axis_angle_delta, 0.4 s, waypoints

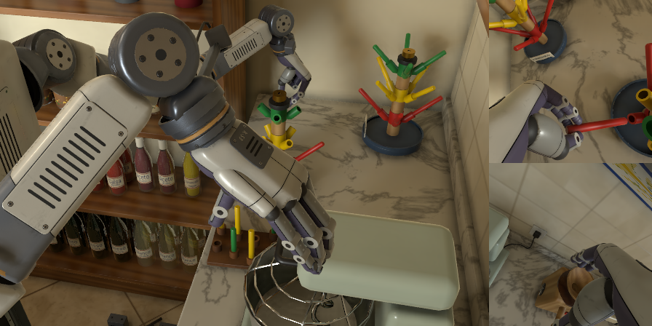R 618 -86 555, 0 0 -100, 100 0 0, 96, tips 15 -12 123, 21 106 124, 4 106 125, -13 107 122, -28 104 102. L 400 726 189, -26 -26 -93, -80 -49 36, 6, tips 15 -32 124, 24 -54 125, 6 -53 125, -10 -43 56, -22 -42 51. Base. Camera 740 -461 969, -28 72 -63, 93 36 -1

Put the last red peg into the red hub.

right position: 0.1 0.0 -0.1
left position: 0.4 -1.2 -1.5; rotation: -0.51 0.79 -0.33 0.1; gripper: 0.0; thumb: 0.1 -1.1 -0.4; index: -0.2 0.5 -0.2; middle: -0.1 0.6 -0.3; ring: 0.0 0.0 0.0; little: 0.1 0.1 0.1
base: 0.0 0.1 0.0
